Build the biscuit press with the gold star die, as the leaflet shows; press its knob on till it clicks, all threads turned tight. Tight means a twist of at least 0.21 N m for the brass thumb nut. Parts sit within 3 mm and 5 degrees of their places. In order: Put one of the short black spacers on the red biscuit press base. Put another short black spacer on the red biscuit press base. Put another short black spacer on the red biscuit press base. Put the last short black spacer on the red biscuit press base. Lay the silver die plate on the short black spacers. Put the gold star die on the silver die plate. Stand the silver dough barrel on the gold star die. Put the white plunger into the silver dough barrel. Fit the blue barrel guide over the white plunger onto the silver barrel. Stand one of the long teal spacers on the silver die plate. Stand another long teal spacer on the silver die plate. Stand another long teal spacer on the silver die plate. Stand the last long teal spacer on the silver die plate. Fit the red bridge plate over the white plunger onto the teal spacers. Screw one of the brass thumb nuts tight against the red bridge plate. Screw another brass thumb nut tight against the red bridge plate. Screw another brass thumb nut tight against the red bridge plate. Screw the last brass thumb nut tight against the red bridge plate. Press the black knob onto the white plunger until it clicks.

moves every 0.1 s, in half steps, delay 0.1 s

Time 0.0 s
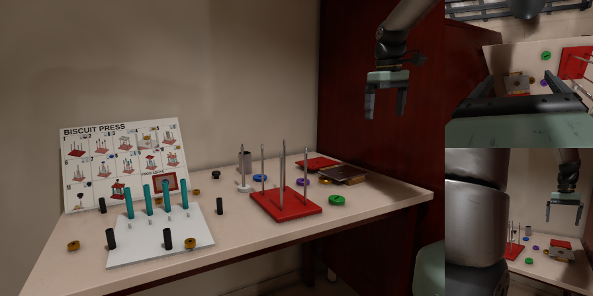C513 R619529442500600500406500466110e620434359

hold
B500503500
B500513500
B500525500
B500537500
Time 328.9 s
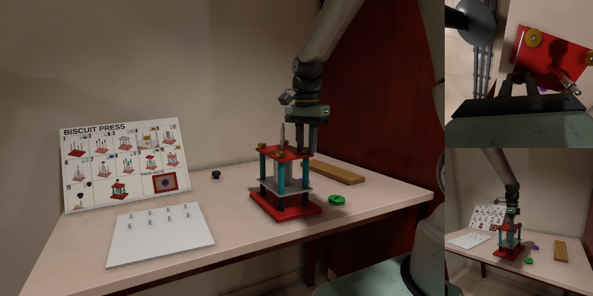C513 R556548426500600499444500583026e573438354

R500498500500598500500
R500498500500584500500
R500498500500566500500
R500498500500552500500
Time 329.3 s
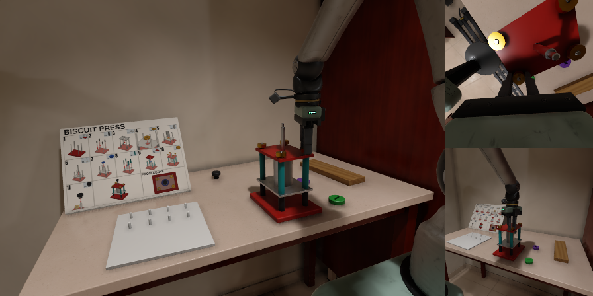C513 R556548426500600500514500599026e570438353

R500498500500546500500
R500498500500542500500
R500498500500526500500
R500498500500510500500
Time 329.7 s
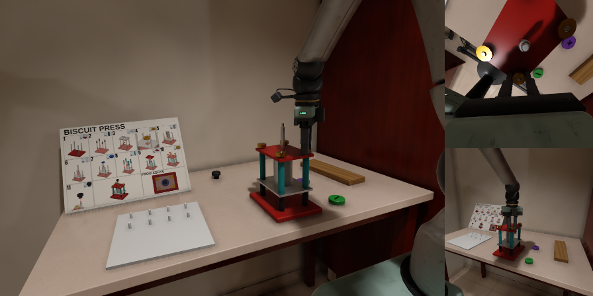C513 R556548427500600500551500586026e569438353

hold
hold
R500498500500520500500
R500498500500536500500
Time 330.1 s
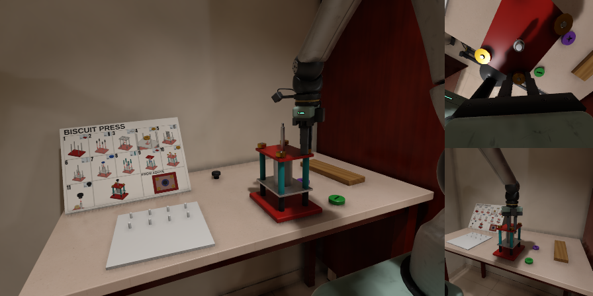C513 R556548427500600500552500585026e569438353

R500498500500528500500
hold
hold
R500498500500502500514
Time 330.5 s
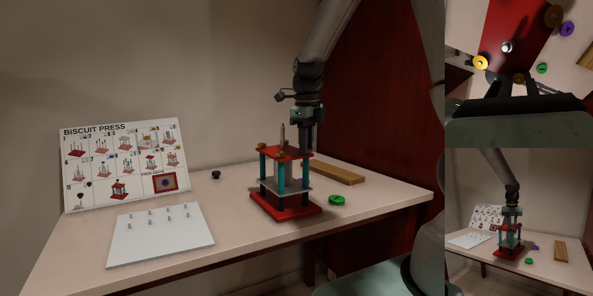C513 R556548427500600500566500575026e568438353

hold
hold
hold
hold
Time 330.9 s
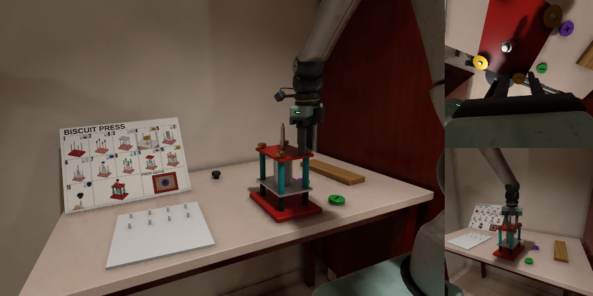C513 R556548427500600500566500575040e568438353

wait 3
R500502500
hold
R500502500
hold
hold
R504478501
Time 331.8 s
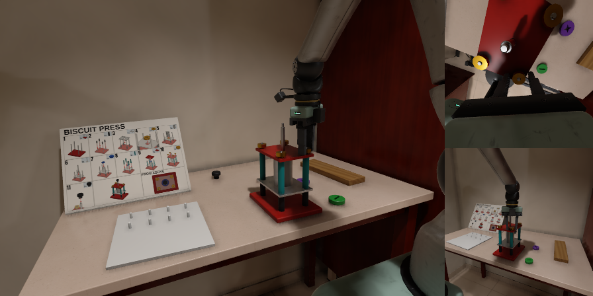C513 R556548427500600500566500575040e568438353

R510456506502500501500
R515446521503502503500
R516448541504502506500
R500462560506502507500
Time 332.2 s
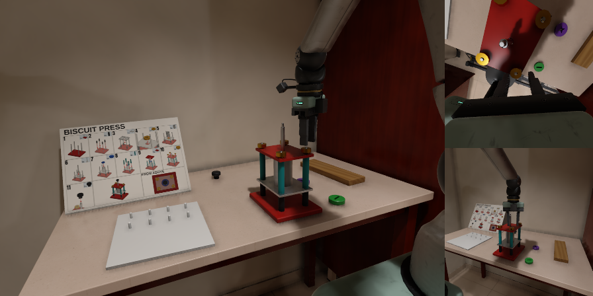C513 R559539430498600502567500574040e570437350

R479480576506502507500
R457500588508502507500
R444516592511504511500
R437526589512504513500
